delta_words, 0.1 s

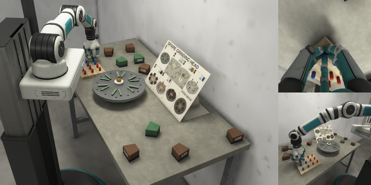R -292 1041 1831, 0 100 0, 33 0 -94, 11, tips 0 -13 147, 13 -4 147, 8 12 147, -8 11 147, -12 -4 147. Base. Camera 1082, 1 58 81, 100 -2 0

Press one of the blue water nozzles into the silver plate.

R right 0 tipaway 0 close 11t500515491i480506487m487482487r512483487l519506487 B500500500
